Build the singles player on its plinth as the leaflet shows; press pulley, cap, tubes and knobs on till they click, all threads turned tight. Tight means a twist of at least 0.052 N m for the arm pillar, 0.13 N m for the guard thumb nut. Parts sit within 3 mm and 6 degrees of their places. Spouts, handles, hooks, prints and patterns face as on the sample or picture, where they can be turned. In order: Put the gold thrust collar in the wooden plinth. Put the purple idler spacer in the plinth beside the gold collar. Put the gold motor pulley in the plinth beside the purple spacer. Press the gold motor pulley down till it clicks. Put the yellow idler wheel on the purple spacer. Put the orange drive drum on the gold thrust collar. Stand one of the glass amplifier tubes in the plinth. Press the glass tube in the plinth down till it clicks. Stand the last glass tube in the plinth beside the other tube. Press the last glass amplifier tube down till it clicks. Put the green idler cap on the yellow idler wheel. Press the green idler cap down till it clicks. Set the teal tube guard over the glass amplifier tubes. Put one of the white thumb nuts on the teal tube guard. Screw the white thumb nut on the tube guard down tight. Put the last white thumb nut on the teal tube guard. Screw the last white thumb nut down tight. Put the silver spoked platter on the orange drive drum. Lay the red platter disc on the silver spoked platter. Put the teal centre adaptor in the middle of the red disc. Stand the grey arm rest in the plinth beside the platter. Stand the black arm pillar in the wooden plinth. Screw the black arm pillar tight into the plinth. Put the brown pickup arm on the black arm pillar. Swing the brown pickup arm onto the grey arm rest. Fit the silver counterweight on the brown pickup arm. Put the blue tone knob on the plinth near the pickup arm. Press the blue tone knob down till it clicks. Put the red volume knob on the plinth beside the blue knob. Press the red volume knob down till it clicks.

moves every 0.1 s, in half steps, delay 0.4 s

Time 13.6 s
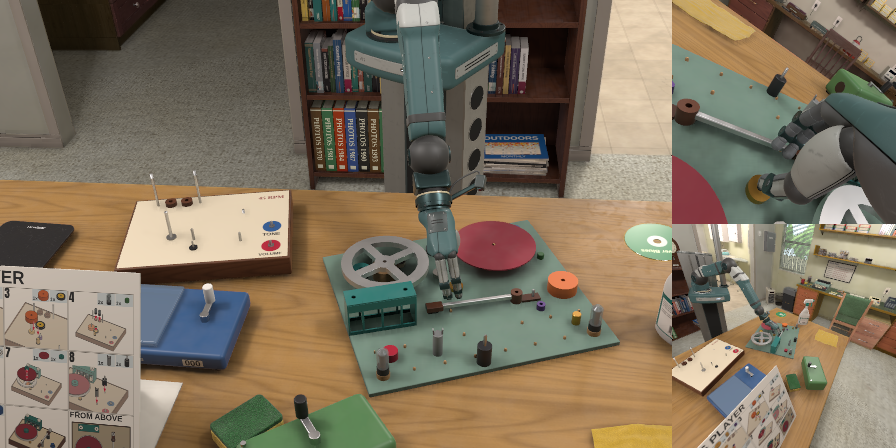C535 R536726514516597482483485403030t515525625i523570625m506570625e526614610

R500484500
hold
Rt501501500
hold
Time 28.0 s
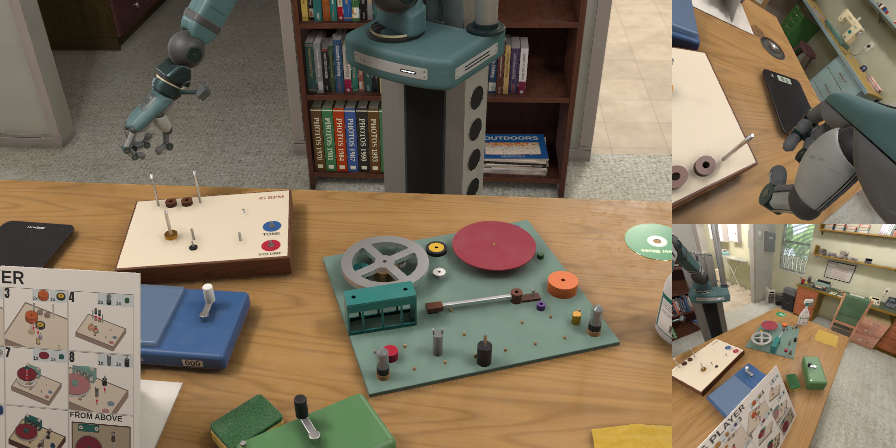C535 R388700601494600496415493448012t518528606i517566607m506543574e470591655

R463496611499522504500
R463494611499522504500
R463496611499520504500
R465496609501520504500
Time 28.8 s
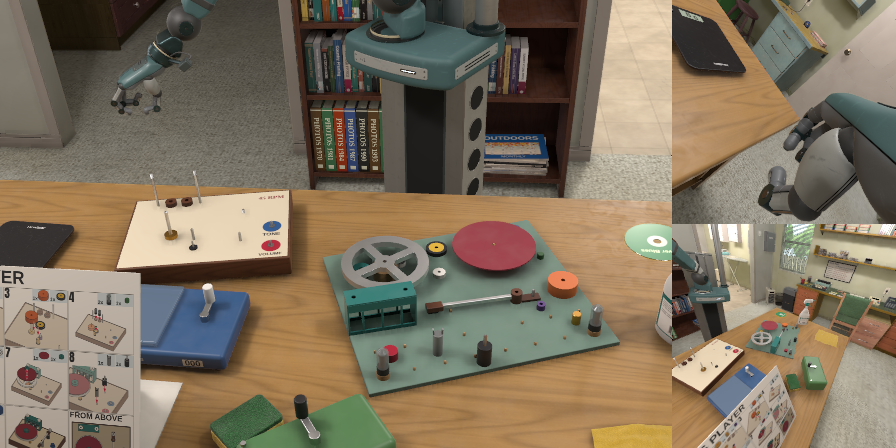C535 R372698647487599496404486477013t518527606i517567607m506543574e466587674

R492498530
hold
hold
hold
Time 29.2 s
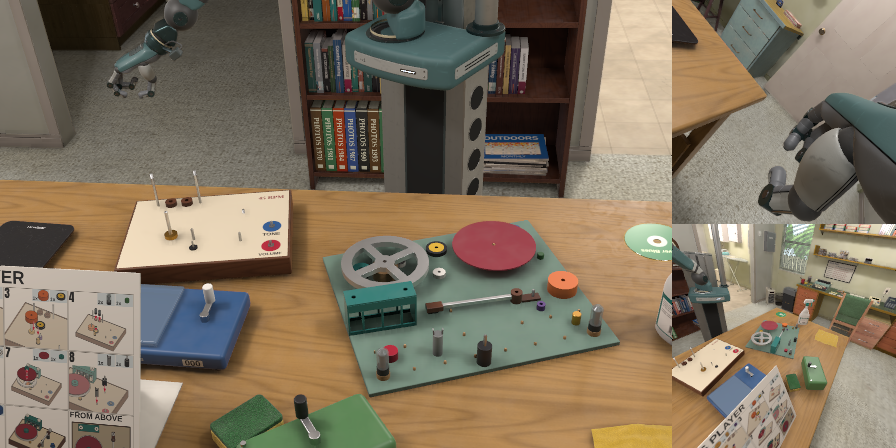C535 R366697667484599498402484489013t518527606i517567607m506543574e464588682

B500500501
B500500509
B500500524
R500500498 B500500541
R502500498 B500500554
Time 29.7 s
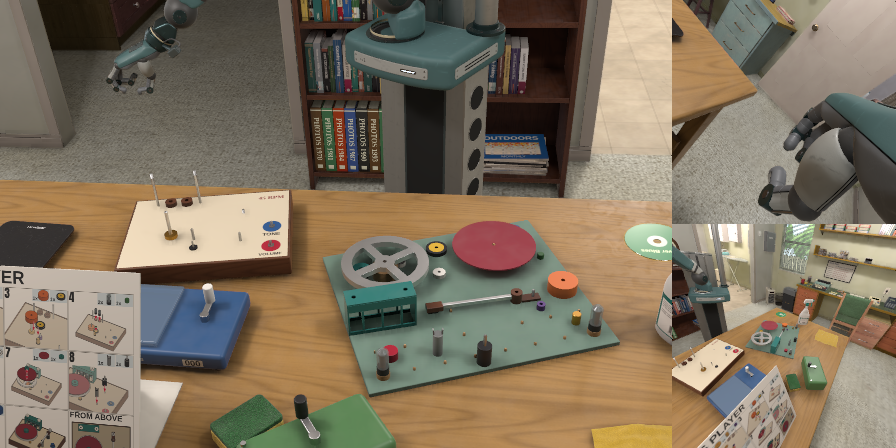C535 R365697671483598499402483491013t518527606i517567607m506543574e464588683

R502500498 B500500564
B500500568
B500500567
B500500560
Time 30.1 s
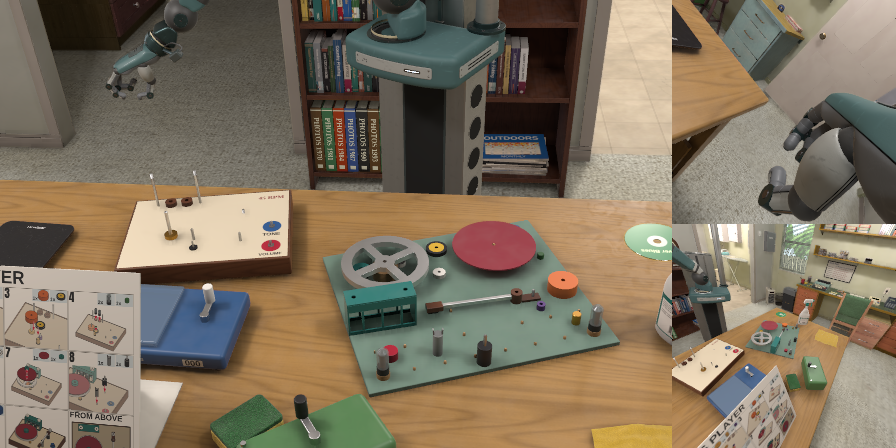C535 R367697660483598498403483485013t518527606i517567607m506543574e465588678

B500500550
B500500536
B500500520
R498500500 B500500508
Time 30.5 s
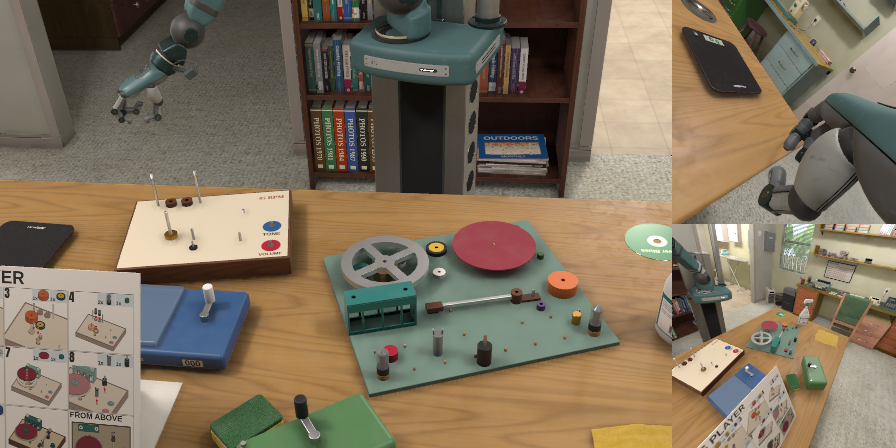C535 R380697624484598494408483464013t518527606i517567607m506543574e472588663

R498500502 B502500507
B504500514
B505500524
R502500498 B506500533
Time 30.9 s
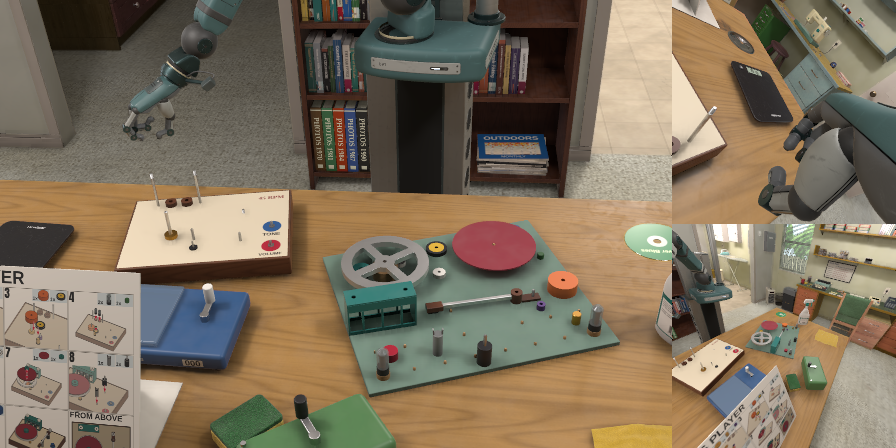C535 R387697610484598492412483455013t518527606i517567607m506543574e475588658

B508500541
R500500498 B510500548
R500500498 B512501554
B513501560
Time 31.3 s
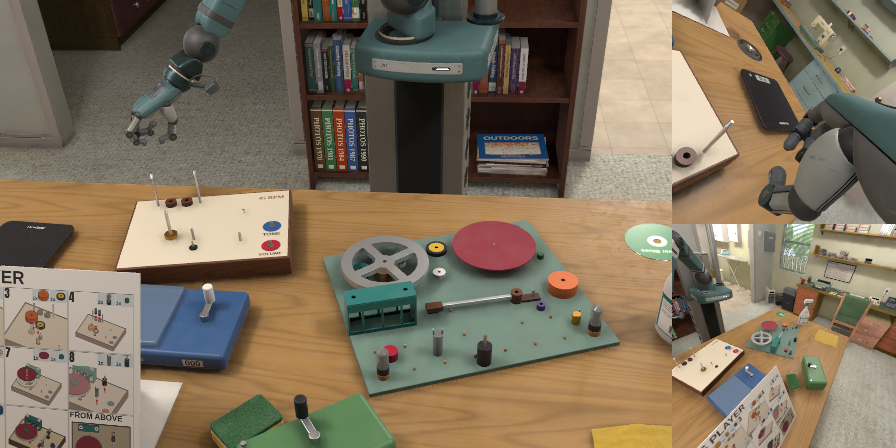C535 R390697603485598492414483452013t518527606i517567607m506543574e476588655

R502500500 B514501565
B515501570
R502500498 B516501575
B517501578
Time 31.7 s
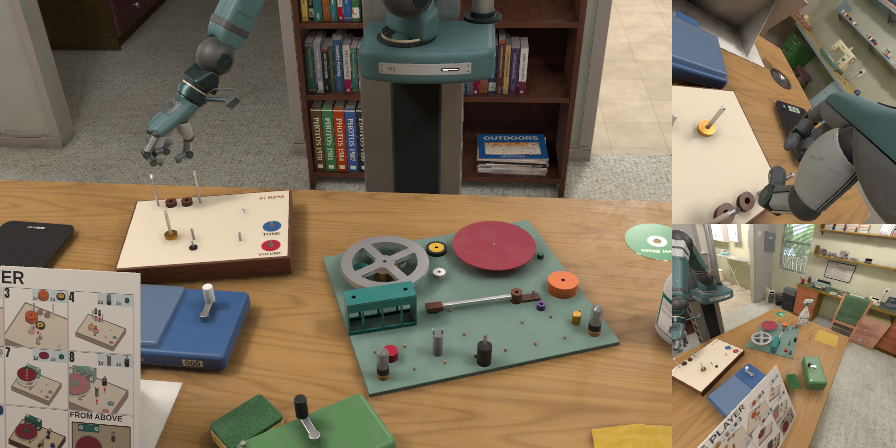C535 R404697580486598490422483440013t518527606i517567607m506543574e482588643

B517501580
R500500500500500500500 B517501582
B518501583
B518501584
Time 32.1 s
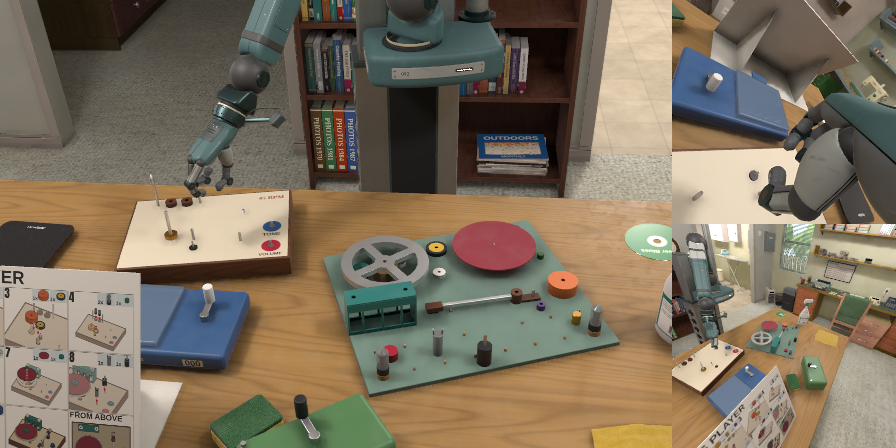C535 R431697550489598487436483425013t518527606i517567607m506543574e493588628

R502500500 B517501582
B517501580
R500498502 B517501578
B516501574
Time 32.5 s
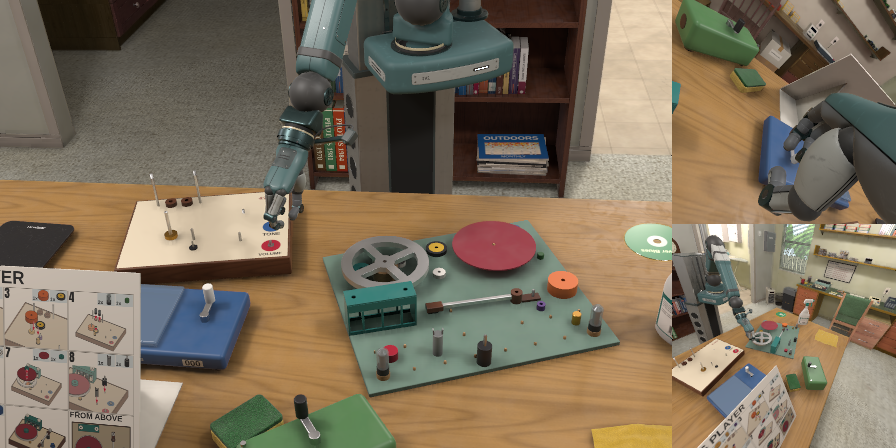C535 R469697522492598485456483412013t518527606i517567607m506543574e510588613

B515501570
B513501565
B512501559
B511501552
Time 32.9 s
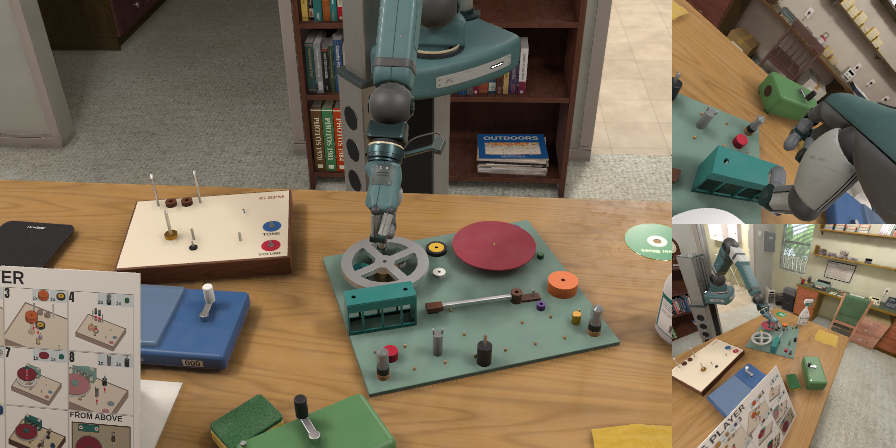C535 R512697504496599483478483404013t518527606i517567607m506543574e530588603

R498500500 B510501544
B508501537
B507501530
B505501522
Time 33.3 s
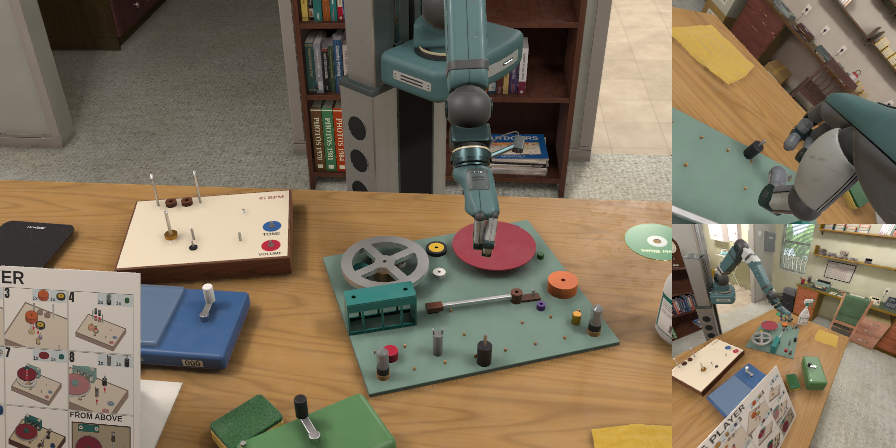C535 R550697499500599483498483402013t518527606i517567607m506543574e548588598

R500500500 B503501513
R498498498
hold
R500500500
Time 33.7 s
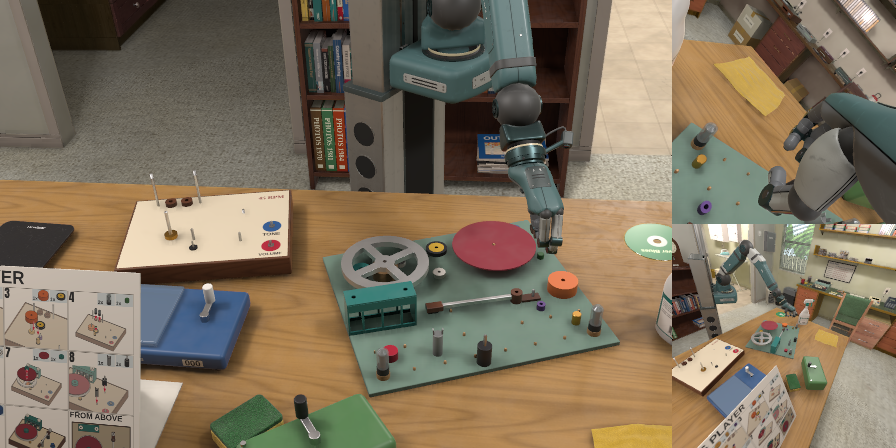C535 R572697498501598483510483402013t518527606i517567607m506543574e559588597

hold
hold
hold
Rt500499501i500501502m500500501 B500500500
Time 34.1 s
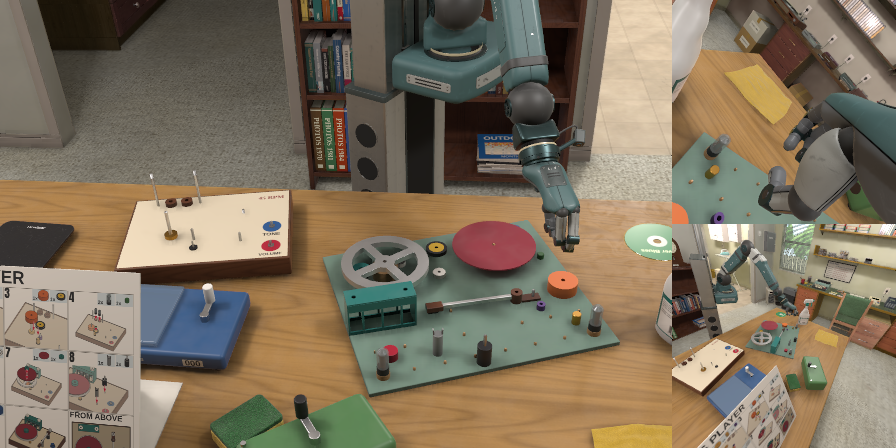C535 R576697498502598483512483402013t518527606i517567607m506543574e561588597

Rt500493509i499509511m499501512
Rt500480517i500523517m499510532
Rt500469516i504532514m499538547
Rt501470508i504527505m501560537
Rt498480501m501553518
Rt497491499i504505499m501529503
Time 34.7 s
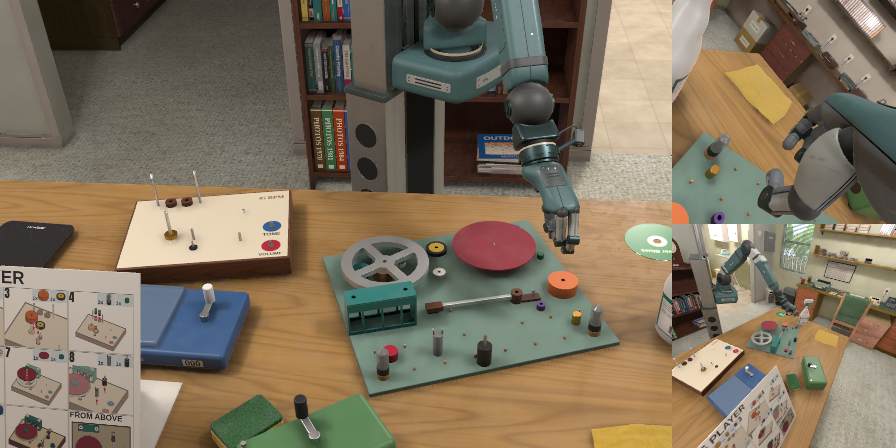C535 R576697498502598483512483402019t518523612i516573615m506543581e561588597

Rt497496499m501510500
Ri503501500m500503500
hold
R498512500500500500500t500512501i500486501m500489499
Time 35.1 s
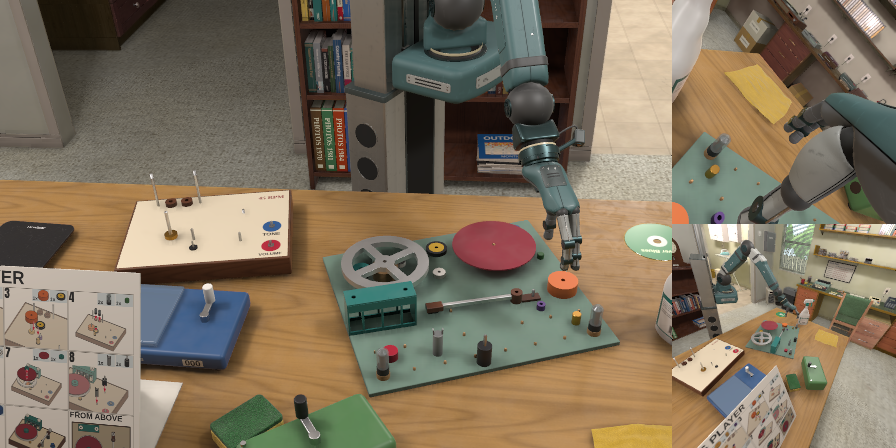C535 R576697498502598483512483402096t517490624i520604624m506601626e561588597

R496534499t500512501i500488501
R491558498500502500500t500513501i500488500m500489500
R489576498t500511500i500490500m500488500
R489576498500502500500t500512500i500488500m500488500
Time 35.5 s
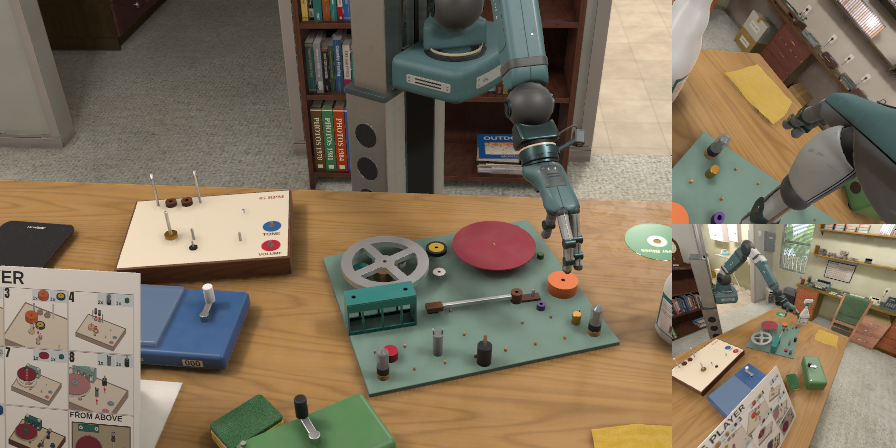C535 R576697498502598483512483402096t515489623i524605624m506606626e561588597

R491560498t500511500i500488500m500488500
R494534499500502498500t500511500i500489500m500488500
R496514501t500510500i500488500m500488500
R498504500500500500500t500509500i500488500m500488500
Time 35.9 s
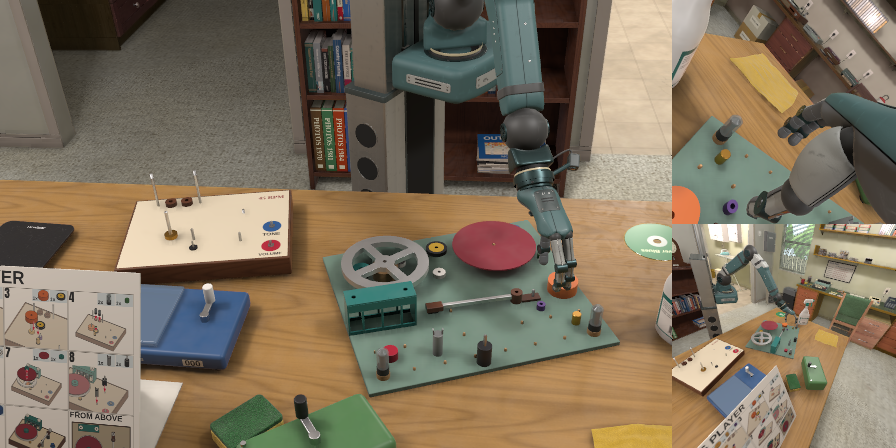C535 R575710498501599483511483402068t515505625i524588626m506589625e561594591

R500500500t500509500i500494500m500495500
Rt500503500i500496500m500495500
Rt500504500m500496500
Rt500502499i500497499m500498499
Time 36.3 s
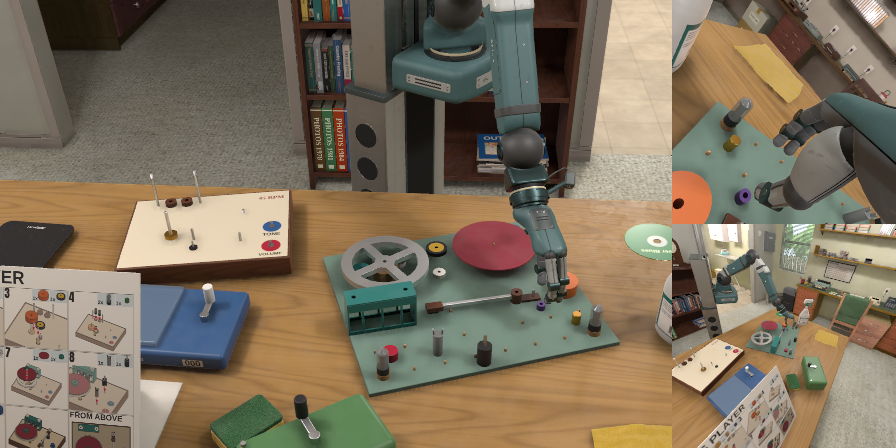C535 R574717498502599483509483402037t515519625i524571626m506572625e561599587

Rt501511497i500494498m500495498
Rt500504499i500498499m500498499
Rt501511498i499495499m500495499
Rt501516495i499493498m500492497
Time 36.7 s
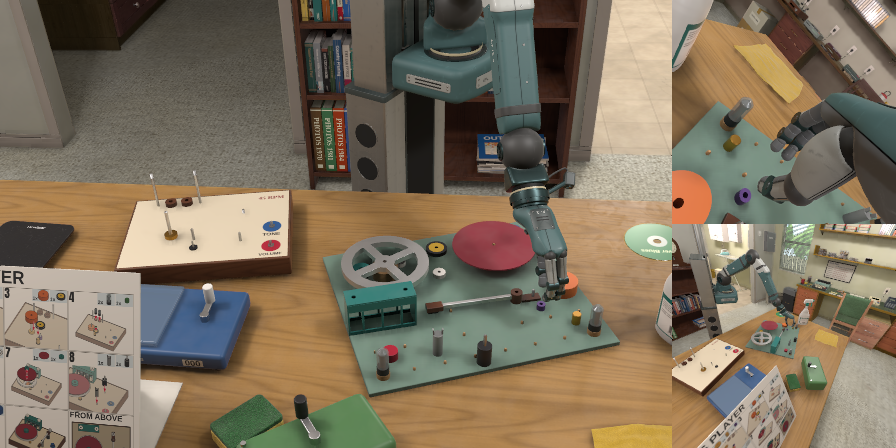C535 R574717498502599483510483402028t515524625i524567626m506567625e561599587

Rt501517494i499492498m500492497
Rt499490503i501506502m500505502
hold
hold
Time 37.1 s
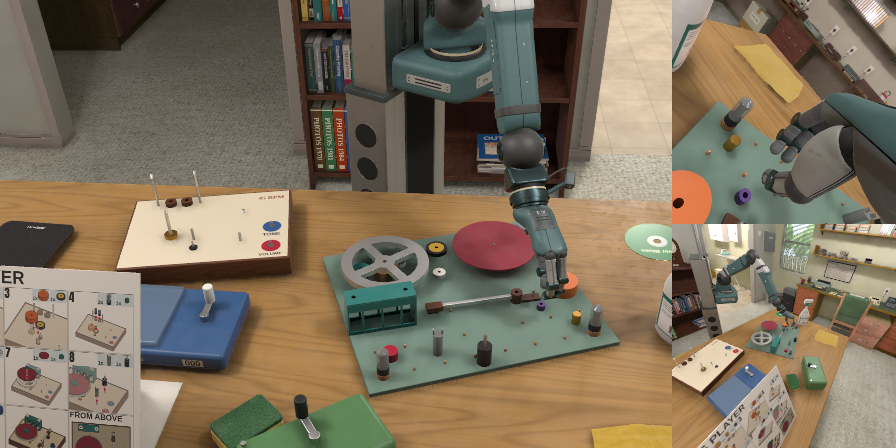C535 R574717498502599483510483402014t516534623i523562624m506563624e561599587

hold
Rt500498500
hold
hold
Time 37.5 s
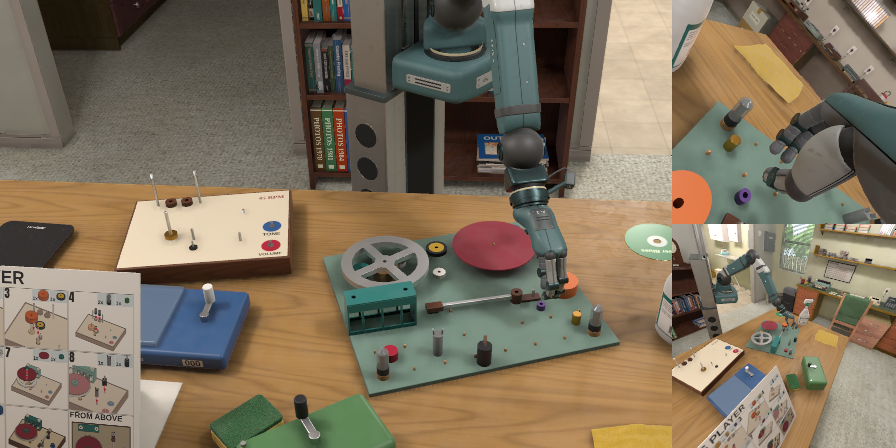C535 R574717498502599483510483402019t515531624i524565625m506565625e561599587

hold
R500514502
R503528504
R503534504
R503532504
R501526504
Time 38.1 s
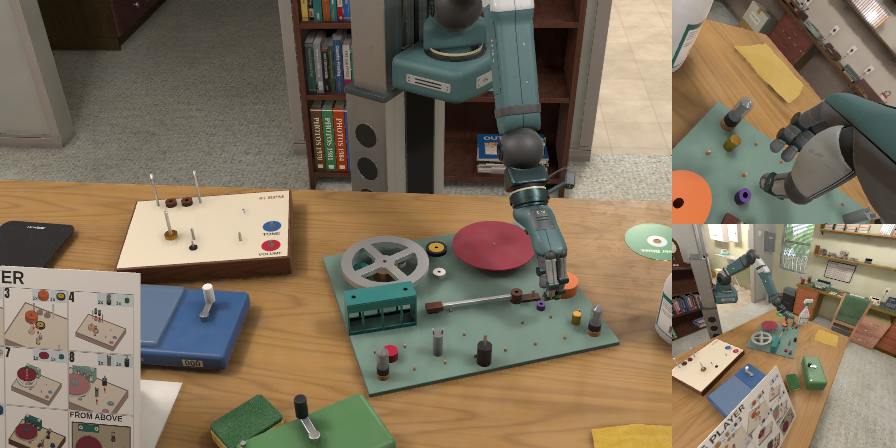C535 R574717498502599483510483402024t515527624i524566626m506566625e561599587

R500520500
R494510489
R488504482500502500500
R485500478
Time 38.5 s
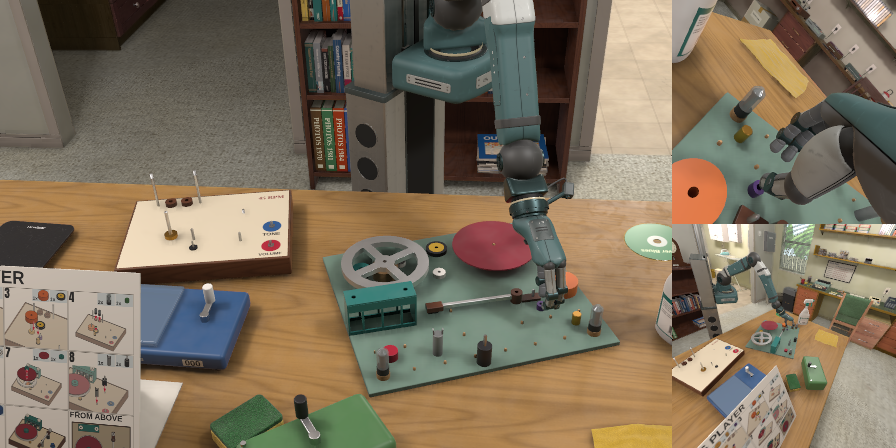C535 R574723499502599483510483402024t515527624i524566626m506566625e562603584

R488500480500502500500
R492502489
R497500496
hold
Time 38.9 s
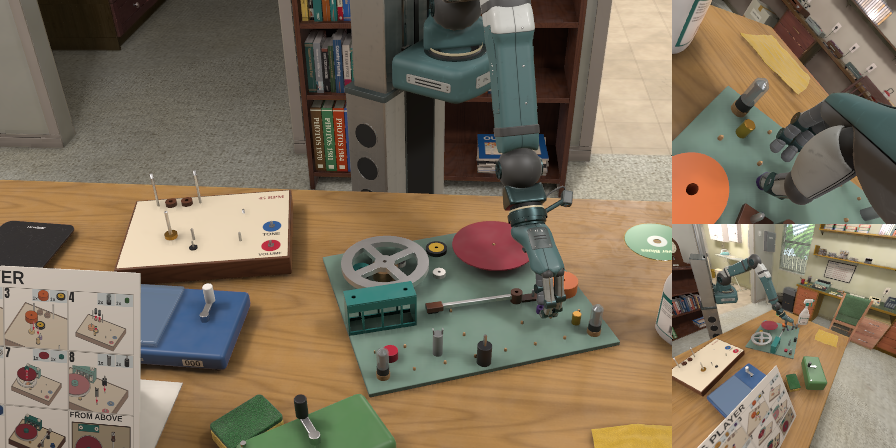C535 R573726497502599483509483402024t515528624i524566626m506566625e561606583

hold
R500484500
R500472502504500499500t500501500i500499500
R497482507515500501500m500499500
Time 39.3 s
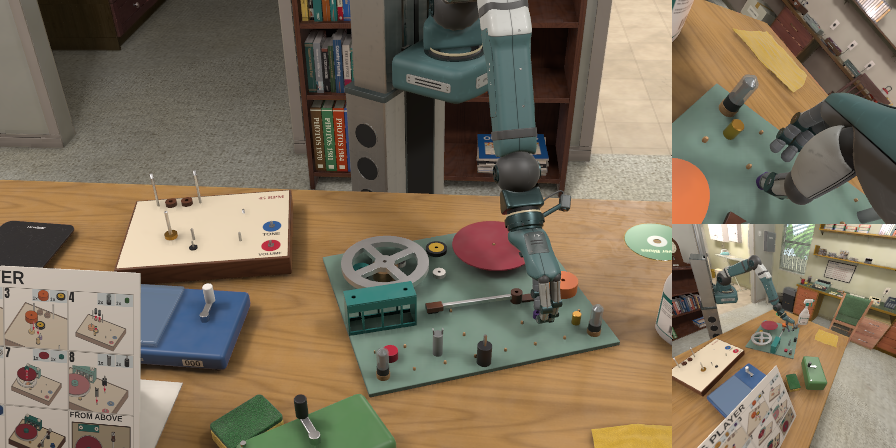C535 R571726494501599483508483402024t515528624i524566626m506566625e560607582

R496504511523500502500
R498512511523500502500
R500510508516500501500
R499504504508500500500
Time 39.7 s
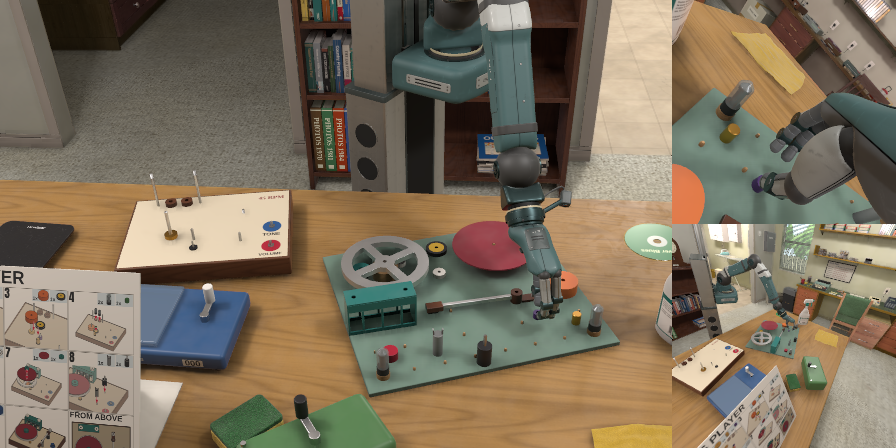C535 R571723494501599484508484402024t515527624i524566626m506566625e560605583

hold
Ri500501500
hold
R500502502
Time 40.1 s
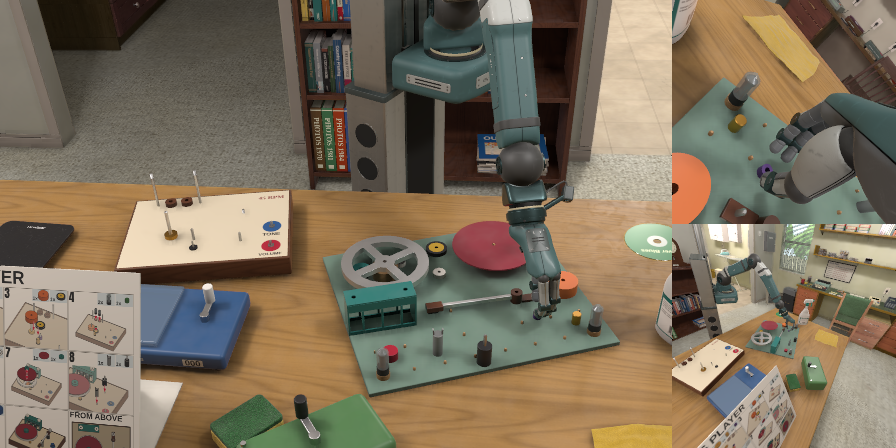C535 R571724497500600499508499400022t515528624i524565626m506565625e560605583

R500510502
R500516500
R500518500
R500516500
R500510500
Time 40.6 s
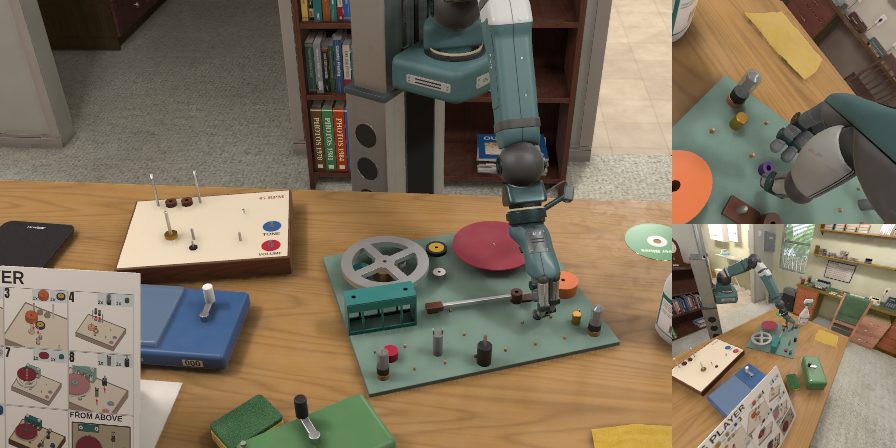C535 R570725497500600500508500400022t515528624i524566626m506565625e560605583

hold
hold
R500500500t500504500i500494500m500496500
hold
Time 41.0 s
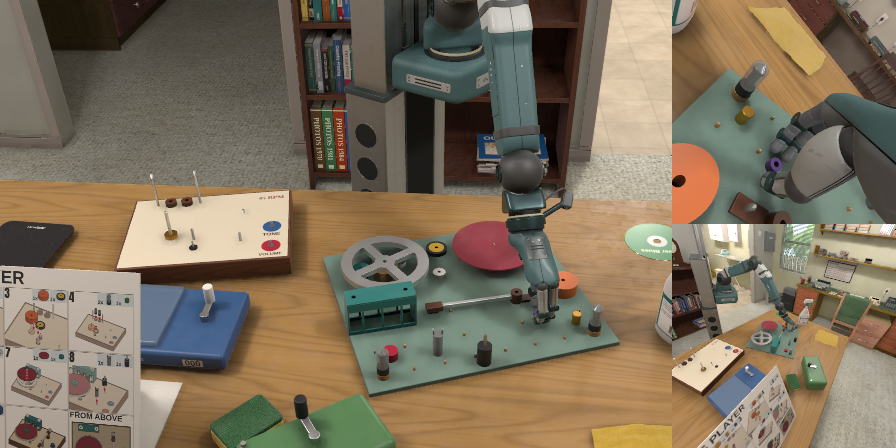C535 R571729497500600500508500400022t515528624i524566626m506565625e560608582

Rt500504500i500494500m500496500
Rt500504500i500494500m500496500
Rt500504500i500494500m500496500
Rt499504500i500494500m500495500
Rt499499500i500495500m500495500
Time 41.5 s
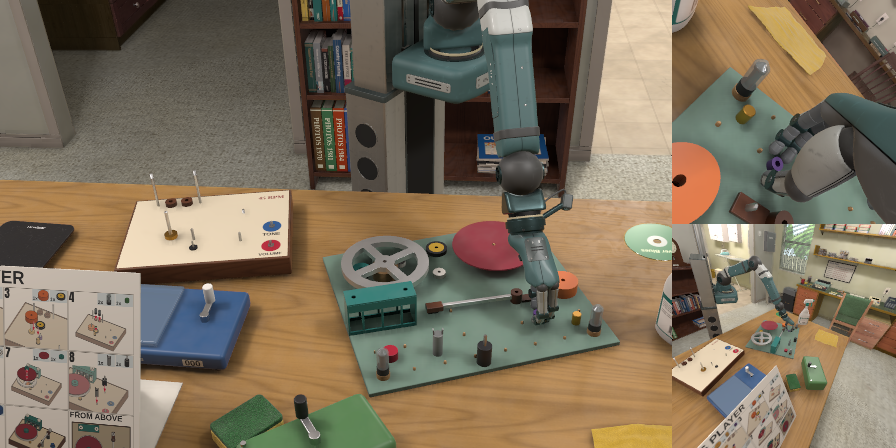C535 R571729497500600500508500400016t516531624i524562626m506563625e560608582

Rt500503499i499498499m500499499
Rt501508497i499497498m500499498
Rt502513496i499497498m500498498
Ri499496498
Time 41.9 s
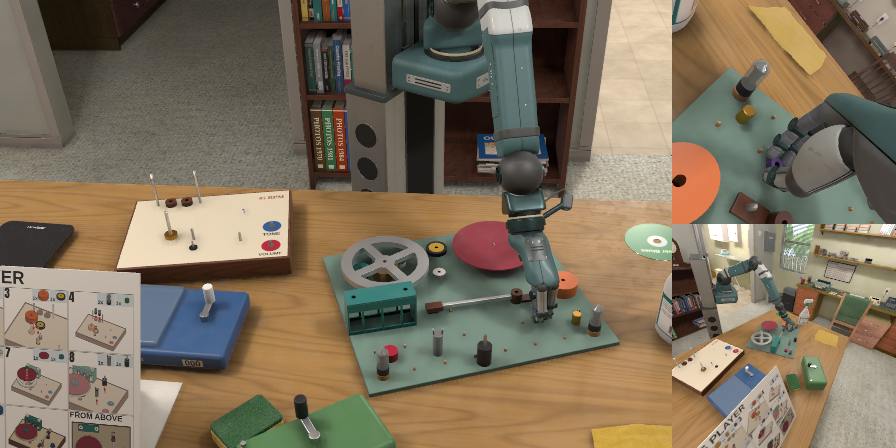C535 R571729497500600500508500400008t515534625i524556626m506559625e560608582

Rt501510497i499495498m500496498
Rt501508498
hold
hold
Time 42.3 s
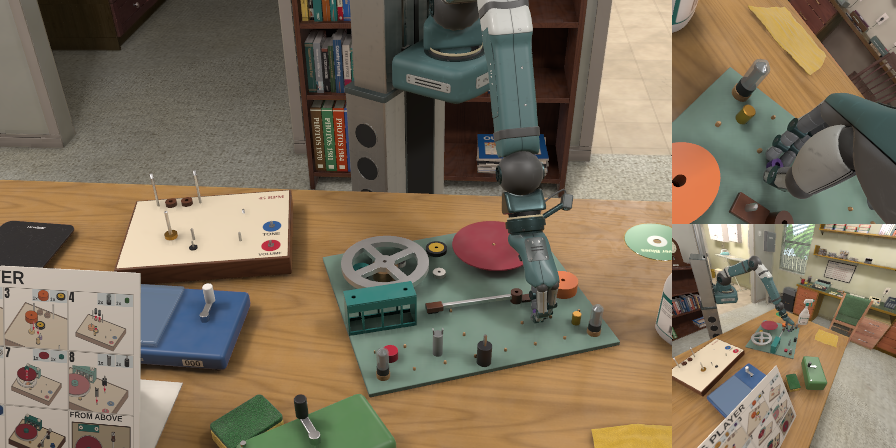C535 R571729497500600500508500400006t515535624i524555626m506558625e560608582

R500476500
R496454501
R487440507500502500500
R472440512500506500500
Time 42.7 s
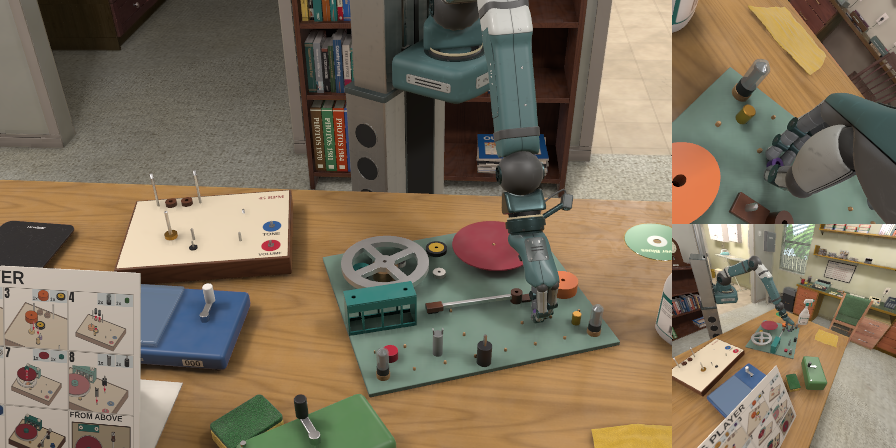C535 R571729497500600500508500400006t515536624i524555625m506558625e560608582

R445452519500510500500
R420468528502514500500
R407482535502518500500t502509497
R400490539500518500500
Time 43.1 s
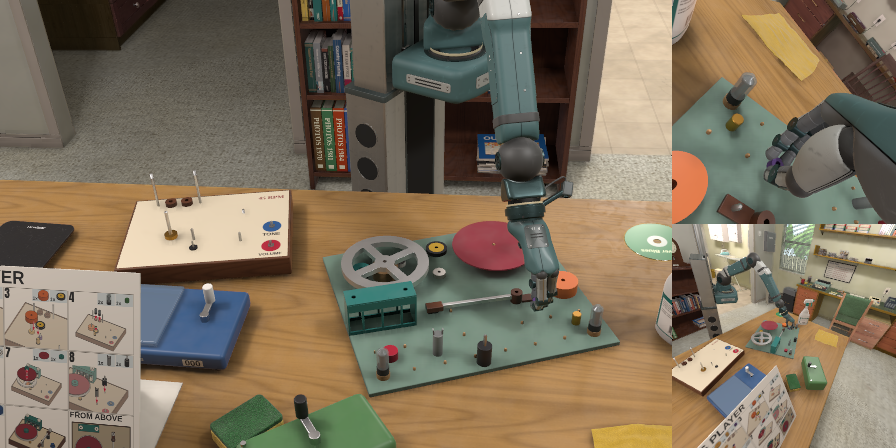C535 R569721498500600500507500400006t515536624i524555625m506558625e559602585

R396494539500520500500
R393494538500520500500
R393494538500520502500
R394492540500520502500
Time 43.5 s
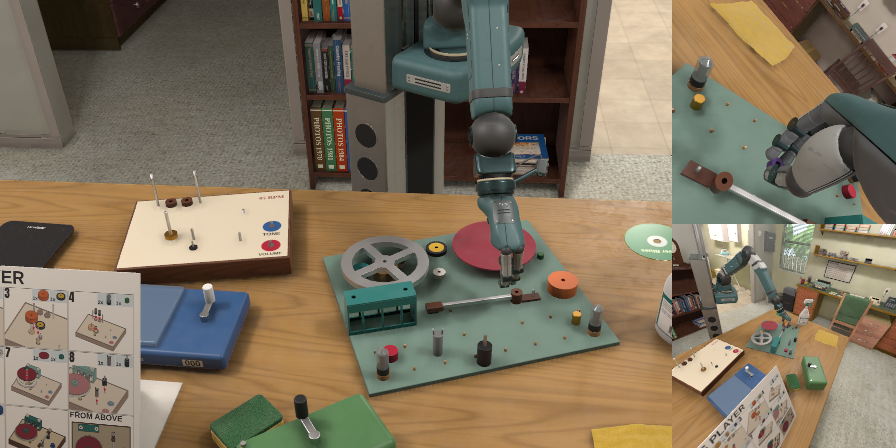C535 R554713504500600500497500400006t515536624i524555625m506558625e553594591

R394494540502522500500
R394494540502522500500
R394494540500522500500
R392492540500522502500
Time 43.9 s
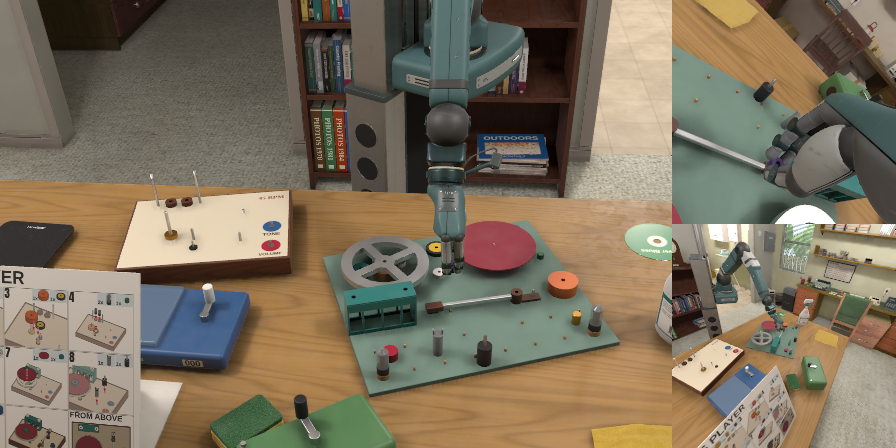C535 R532711512500600500482500402006t515536624i524555625m506558625e543590595

R392494540500522502500
R392494540500522502500
R394494542500522500500
R394492542500522500500
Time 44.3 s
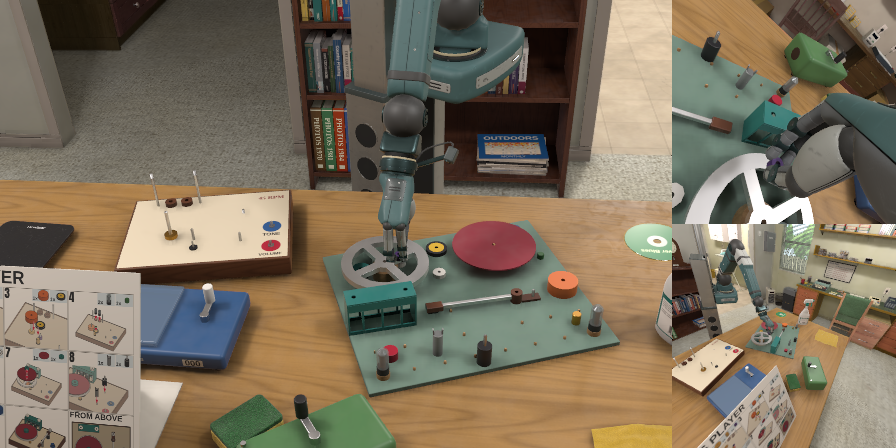C535 R510710520501600500466500406006t515536624i524555625m506558625e534588600

R394492542500520502500
R394494542500520502500
R394494542500520500500
R394494542500520500500
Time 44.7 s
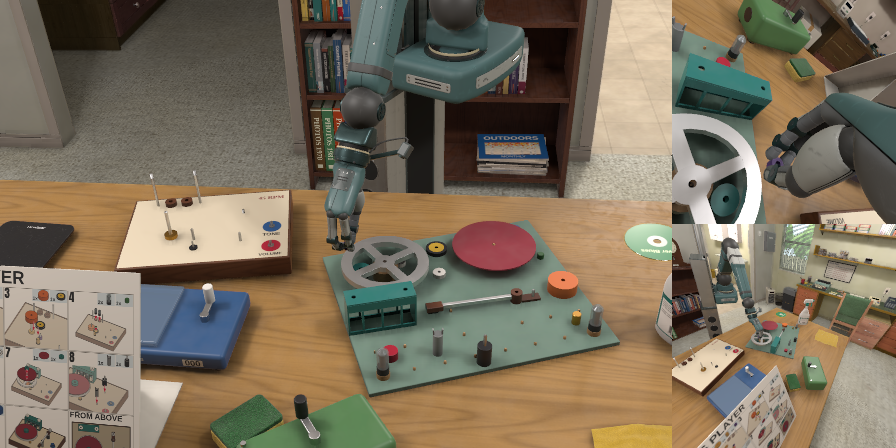C535 R488709528501600500451500413006t515536624i524555625m506558625e525588604

R394492542500520500500
R394492542500518500500
R394494542500518502500
R394494542500518502500
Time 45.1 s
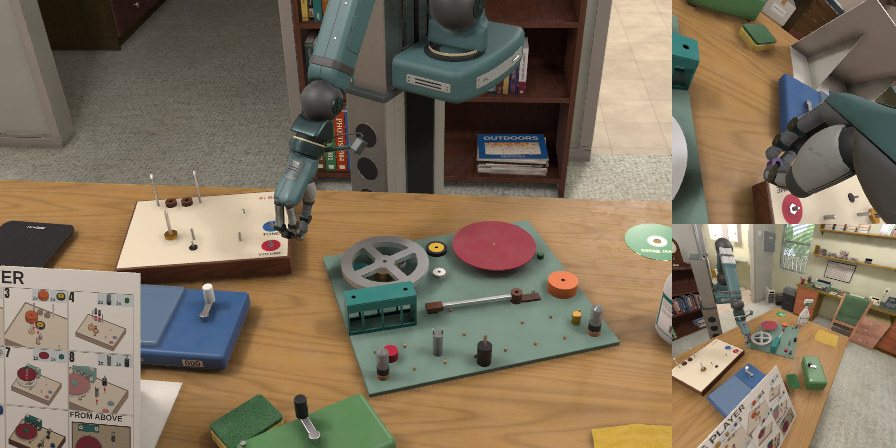C535 R466707537500600500438500422005t515536624i524555625m506558625e517589608

R396494541500518500500
R398494541500516502500
R406504539500514502500
R419518533500512502500
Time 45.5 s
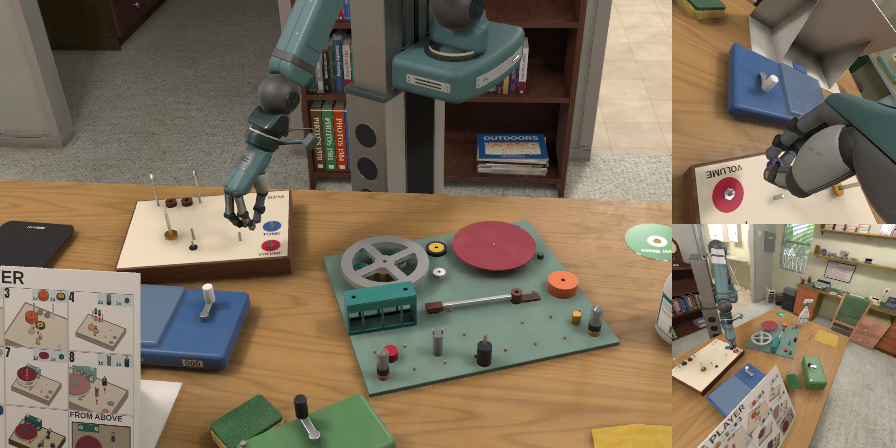C535 R443706545500600500427500431005t515536624i524555625m506558625e508593612

R449530520500508500500
R478536511
R495524505
hold
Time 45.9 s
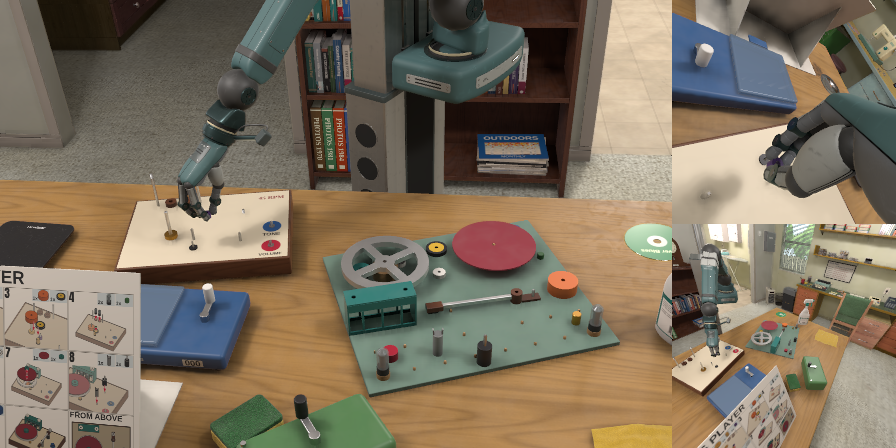C535 R422705553500600500420501441005t515536624i524555625m506558625e499599615

Rt503509497i498494498
R500500500
hold
R499500496
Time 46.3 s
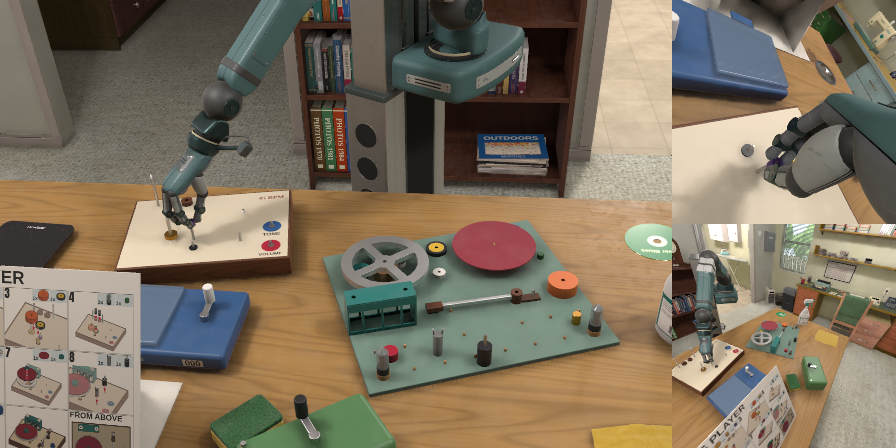C535 R415712556501600500418501443005t515536624i524555625m506558625e494605615

R499500494
hold
hold
R500504500
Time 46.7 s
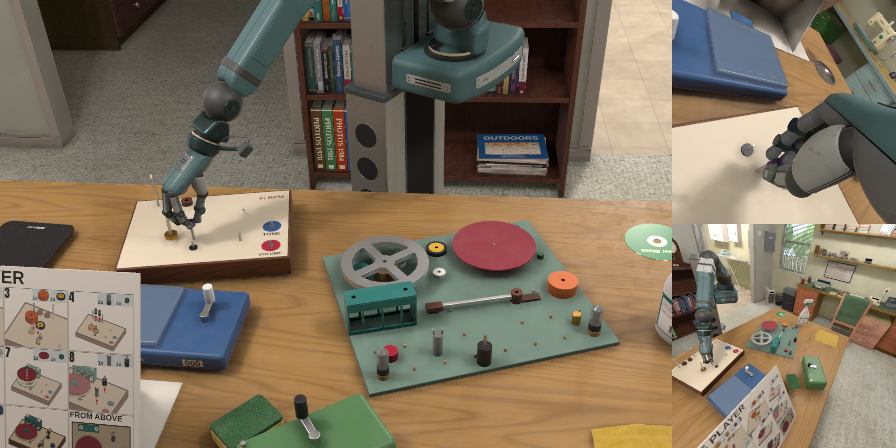C535 R415712556500600500418501443006t517536624i524555626m506558624e494605615

R500512500
R500520500
R500524500t501509498m500496499
R500528500
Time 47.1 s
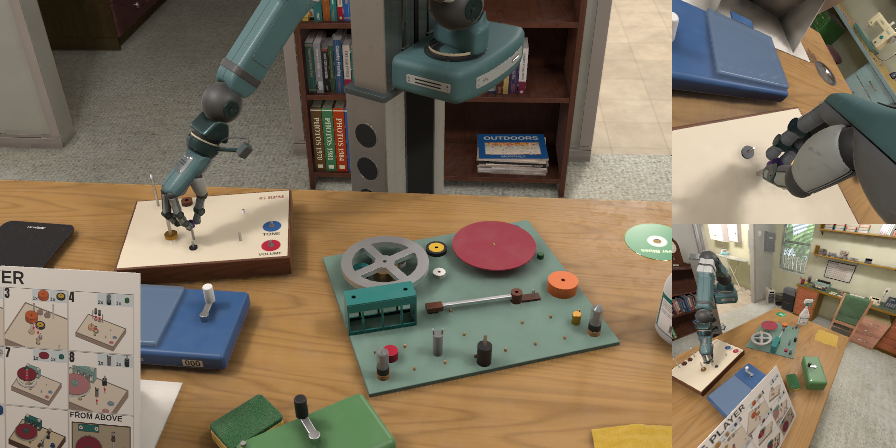C535 R415712555501600500418501443006t517536624i524555626m506558624e494606615

R500528500
R500518500
hold
hold
